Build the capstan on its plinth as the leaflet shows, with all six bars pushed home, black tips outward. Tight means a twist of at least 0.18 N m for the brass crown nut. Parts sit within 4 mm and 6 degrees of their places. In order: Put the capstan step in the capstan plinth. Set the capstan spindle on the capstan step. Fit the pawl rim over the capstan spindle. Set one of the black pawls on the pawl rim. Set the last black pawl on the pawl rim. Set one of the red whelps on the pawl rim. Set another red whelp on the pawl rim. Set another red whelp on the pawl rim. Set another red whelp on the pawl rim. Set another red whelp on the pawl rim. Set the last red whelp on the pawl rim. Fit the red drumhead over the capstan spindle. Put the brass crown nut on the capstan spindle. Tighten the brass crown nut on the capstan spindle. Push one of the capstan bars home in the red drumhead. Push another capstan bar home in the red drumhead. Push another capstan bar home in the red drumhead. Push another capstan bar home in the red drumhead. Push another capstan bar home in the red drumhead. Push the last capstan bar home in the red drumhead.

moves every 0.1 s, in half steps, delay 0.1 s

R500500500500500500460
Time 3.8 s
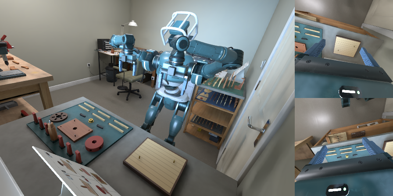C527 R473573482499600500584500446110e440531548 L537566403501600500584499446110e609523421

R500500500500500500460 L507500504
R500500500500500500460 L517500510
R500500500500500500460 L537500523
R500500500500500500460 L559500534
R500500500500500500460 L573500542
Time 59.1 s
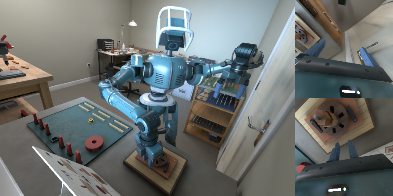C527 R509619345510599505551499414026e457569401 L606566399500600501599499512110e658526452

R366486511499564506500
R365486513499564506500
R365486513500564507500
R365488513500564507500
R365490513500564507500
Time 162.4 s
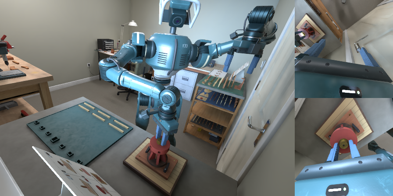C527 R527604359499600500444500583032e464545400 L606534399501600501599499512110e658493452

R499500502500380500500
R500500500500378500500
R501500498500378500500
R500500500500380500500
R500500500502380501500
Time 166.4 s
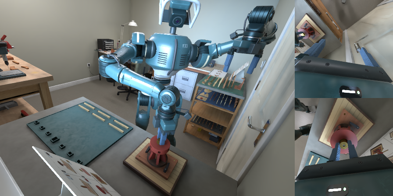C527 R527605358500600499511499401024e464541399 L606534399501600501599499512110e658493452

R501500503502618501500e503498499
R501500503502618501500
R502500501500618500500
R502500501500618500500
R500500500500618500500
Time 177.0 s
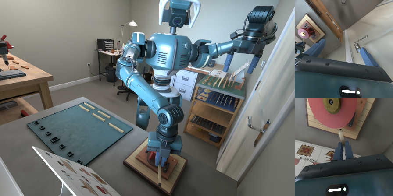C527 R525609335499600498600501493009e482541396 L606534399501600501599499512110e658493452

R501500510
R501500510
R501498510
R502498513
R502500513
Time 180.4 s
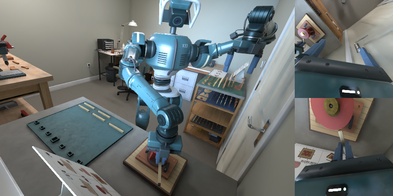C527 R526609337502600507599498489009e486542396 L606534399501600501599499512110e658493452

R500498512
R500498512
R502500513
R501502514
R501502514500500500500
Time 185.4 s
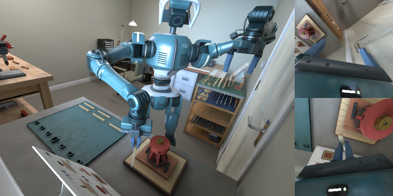C527 R496611355501600502600500491009e444539407 L606534399500600501599499512110e658493452

R411574565
R424578554499498502500
R450570535
R478554517
R493538507
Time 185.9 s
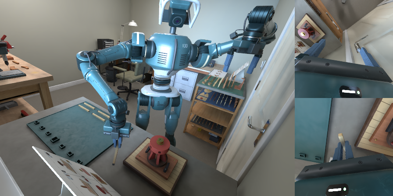C527 R479629367500600500600500492009e432545418 L606534399501600501599499512110e658493452

R500530504
R501528506
R501532510
R499530509
R499526506
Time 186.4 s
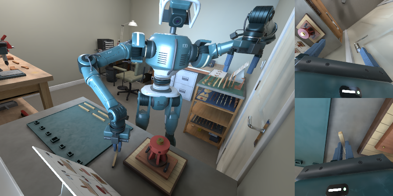C527 R479637368500600500600500493010e433548418 L606534399501600501599499512110e658493452

R501516503
hold
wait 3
R500502500
R500506500
R500508500e501496498
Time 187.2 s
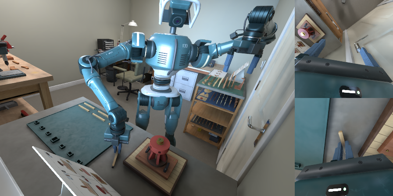C527 R479639369500600500600500492010e434549418 L606534399501600501599499512110e658493452

R500510500
R500510500
R500510500
R500500500
hold
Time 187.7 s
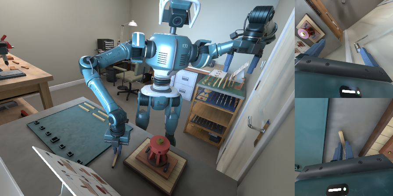C527 R479641369500600500600500492010e435549417 L606534399501600501599499512110e658493452

hold
hold
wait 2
R500500500500500500490
hold
R500496500
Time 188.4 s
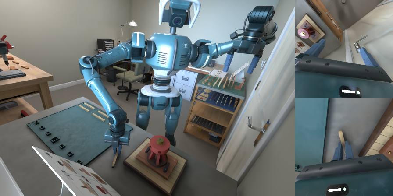C527 R479641369500600500600500492009e434549417 L606534399501600501599499512110e658493452

R501484498
R502464492
R510434476
R517412457
R531408435
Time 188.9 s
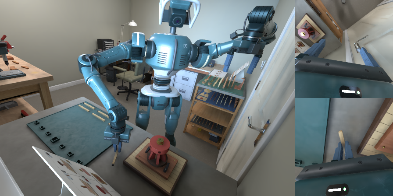C527 R480630365500600500600500492009e434544416 L606534399501600501599499512110e658493452

R545416420
R560426415
R573434416
R586440421500500500500
R597446431
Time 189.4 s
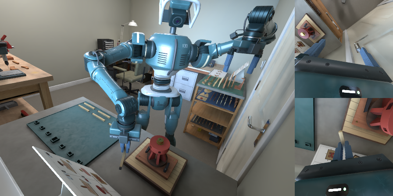C527 R495610345500600501600500492009e454539402 L606534399501600501599499512110e658493452

R604448446
R605452459500500500500
R587466474
R566484484
R542522493
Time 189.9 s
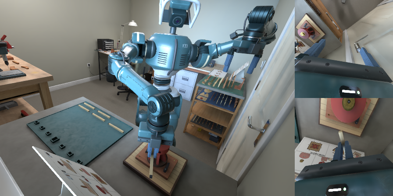C527 R519599335500600502600500492009e477536396 L606534399501600501599499512110e658493452

R527554498
R513562498
R506546499
R500524500
hold
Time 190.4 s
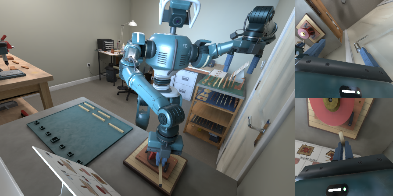C527 R525609334501600502600500492009e487542396 L606534399501600501599499512110e658493452

hold
hold
R500500500500500500509
hold
R500500504499500502500
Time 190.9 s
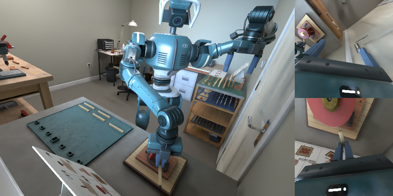C527 R525610334501600502600500492009e486542396 L606534399501600501599499512110e658493452

R499500509
R501500510497502501500
R499500509
R500498512
R500498512
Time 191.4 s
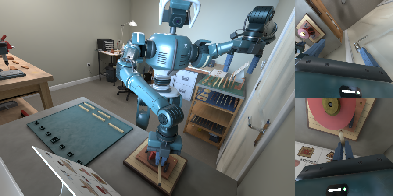C527 R525610336500600500600500491009e482542396 L606534399501600501599499512110e658493452

R501500510
R503500511
R502500513
R500500512
R501500510
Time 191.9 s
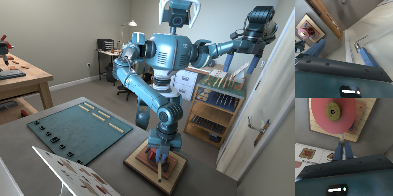C527 R525610339500600500600500491009e478542397 L606534399501600501599499512110e658493452

R503500511
R501498510498500499500
R501498510
R500500512
R502500513499498502500
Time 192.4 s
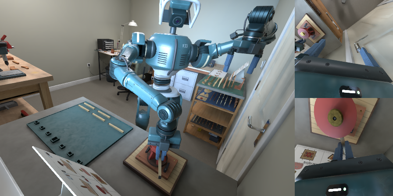C527 R526609342500600499600500491009e475541397 L606534399501600501599499512110e658493452

R503500511
R503500511
R501500510
R501500510
hold
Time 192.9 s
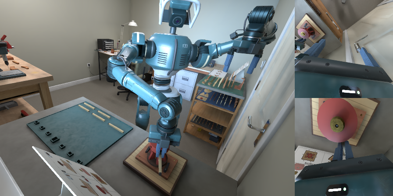C527 R526610344499600498600500492009e473541397 L606534399501600501599499512110e658493452

hold
R501502503
hold
hold
R499502502500500500510
R499502502500500500509
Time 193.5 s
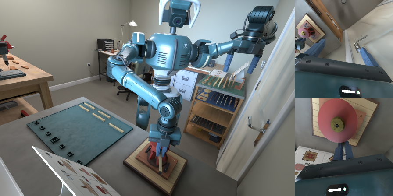C527 R526609345499600498600500492010e473541397 L606534399501600501599499512110e658493452

hold
hold
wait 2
R500482500
R499462502
R492436509500506500500
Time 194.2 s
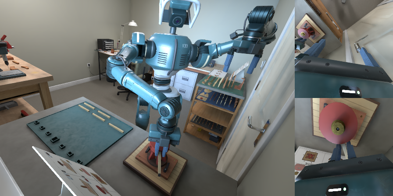C527 R526609345499600498600501492018e472541397 L606534399501600501599499512110e658493452

R479426522500512500500e456456506
R457444544500522500500e433462513
R438476565502532501503
R422506584503540499500
R413520592503546499500
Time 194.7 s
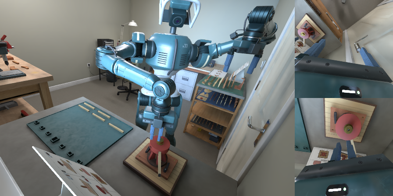C527 R516595356499600498596501474021e453532402 L606534399500600501599499512110e658493452

R410528597503548499500
R410528597502548501500
R410530597502548501500
R410530597503548499500
R410528597503548499500
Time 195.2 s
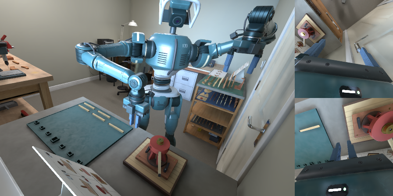C527 R492602380499600499577500436021e427534421 L606534399500600501599499512110e658493452

R410528597501548498500
R412528596500548500500
R412526596502548501500
R412526594502546501500
R412528594501546498500
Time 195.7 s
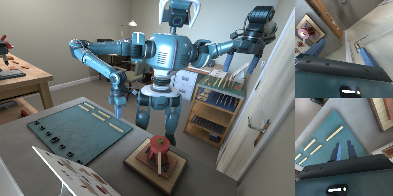C527 R471609403499600499546500411021e412534446 L606534399500600501599499512110e658493452

R412528594501546498500
R411528595502548501500e490472637
R411528595502548501500
R413528592500546500500
R410530593500546500500
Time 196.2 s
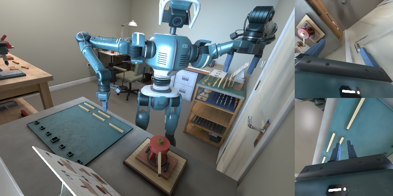C527 R445617430500600500500500400021e408524487 L606534399501600501599499512110e658493452

R412532594500546500500e532466597
R412534594500546500500e534472587
R413536592500546500500e532480569
R415538588500544500500e527484552
R423538579500540500500e520496536
